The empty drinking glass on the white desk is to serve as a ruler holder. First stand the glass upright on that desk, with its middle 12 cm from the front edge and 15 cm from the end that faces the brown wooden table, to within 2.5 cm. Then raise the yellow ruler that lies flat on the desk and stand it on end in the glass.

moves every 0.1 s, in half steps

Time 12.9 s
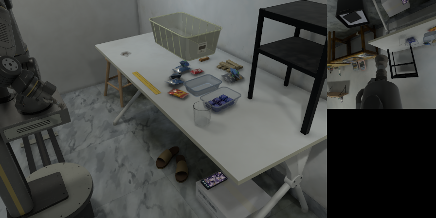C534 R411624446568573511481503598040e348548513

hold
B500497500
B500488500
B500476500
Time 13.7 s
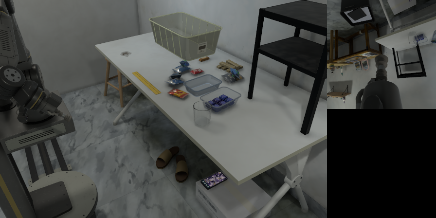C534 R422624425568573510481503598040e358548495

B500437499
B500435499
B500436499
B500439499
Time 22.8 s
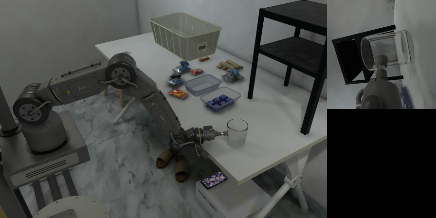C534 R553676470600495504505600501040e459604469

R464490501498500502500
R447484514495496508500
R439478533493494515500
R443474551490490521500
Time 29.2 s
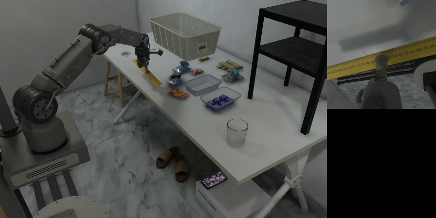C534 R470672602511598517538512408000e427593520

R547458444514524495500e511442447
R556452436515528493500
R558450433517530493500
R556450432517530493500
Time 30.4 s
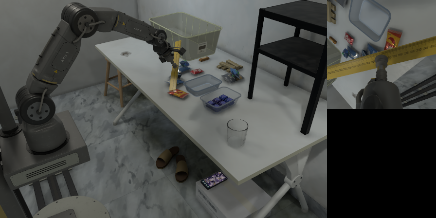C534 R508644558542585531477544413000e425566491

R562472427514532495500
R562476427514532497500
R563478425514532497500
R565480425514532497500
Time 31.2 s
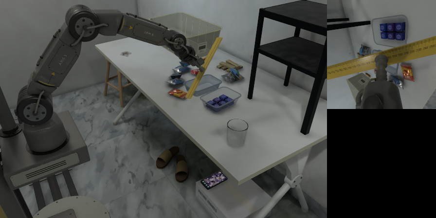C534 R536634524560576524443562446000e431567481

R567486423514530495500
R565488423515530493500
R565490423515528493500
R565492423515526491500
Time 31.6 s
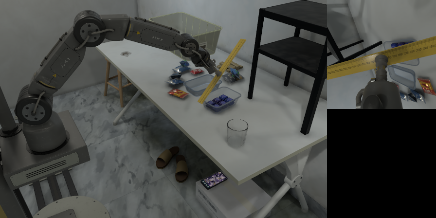C534 R551632508568571518436569467000e436571478

R565494423515526489500
R563496425515524489500
R563498425513524489500
R563500425513522487500
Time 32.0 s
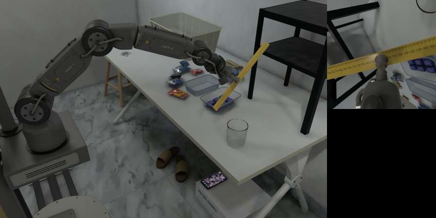C534 R565631491576564512437576487000e444578474

R562504429513520487500
R560506429511520487500
R551506440509516487500
R538506453507512489500
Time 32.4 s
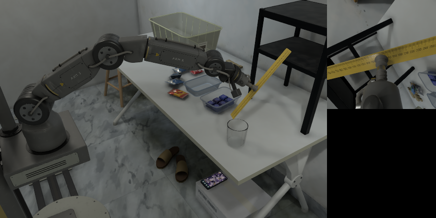C534 R578632476582556506444583502000e451588469

R520504472
R507500493500502498500
hold
hold
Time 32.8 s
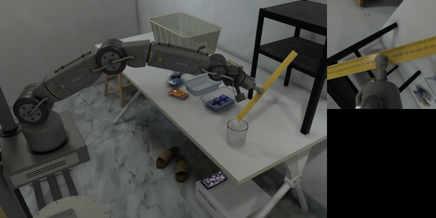C534 R581632473584554504446584505000e453591468

R496524502
R492548503
R490560503
R486562503502500500500
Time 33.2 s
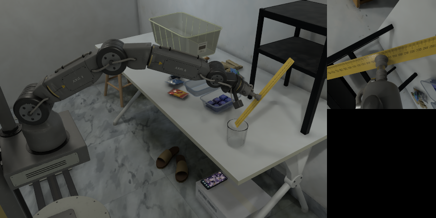C534 R579641473584554504446584505000e453592469

R484564501
R486562499
R490550499
R492536499
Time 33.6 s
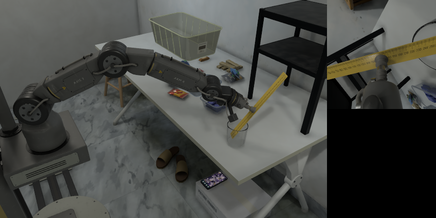C534 R576654473584554504446584506000e454593467

R494524499
R496520500
hold
hold
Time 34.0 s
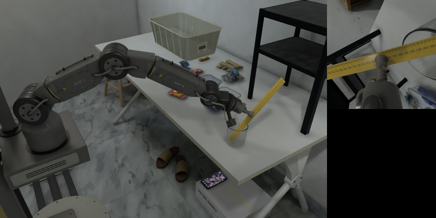C534 R576658473584554505446584506000e455594467

R500500500
hold
R500500500500500500530
hold
hold
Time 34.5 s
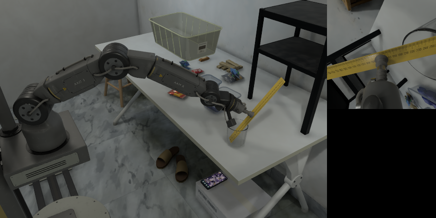C534 R576658473584554505446584506000e455594467

hold
hold
hold
R496498500
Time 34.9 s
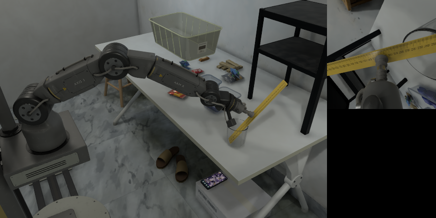C534 R576658473584554505446584506040e455594467

R482488500500500502500
R466474499500500504500
R456460498499500510500
R452450498498500518500
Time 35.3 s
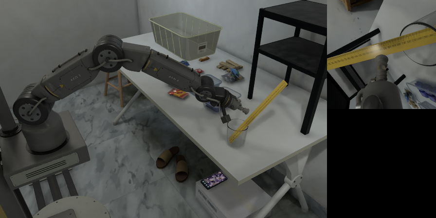C534 R569653473582557504443582506040e450586467

R454442498498500524500
R460442499500500528500e469460507
R470452499500500526500e478474502
R478464498498502520500e486484503
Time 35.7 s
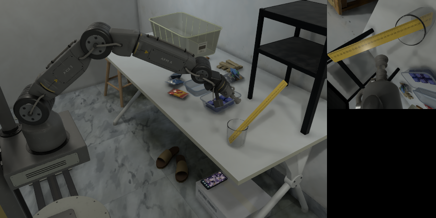C534 R560641472571571504429570505040e443576468

R488482501499500512500e494492503
R496492500e500498502
hold
hold
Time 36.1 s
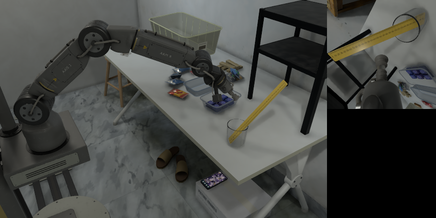C534 R559638472567574504426567505040e442575469

hold
hold
hold
hold
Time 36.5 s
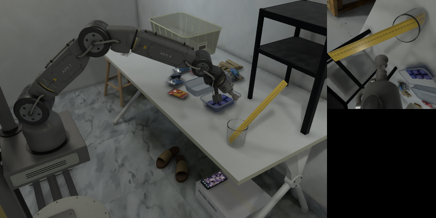C534 R559638472567574504426567505040e442575469

hold
hold
hold
hold
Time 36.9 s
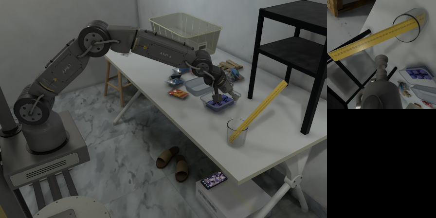C534 R559638472567574504426567505040e442575469

done
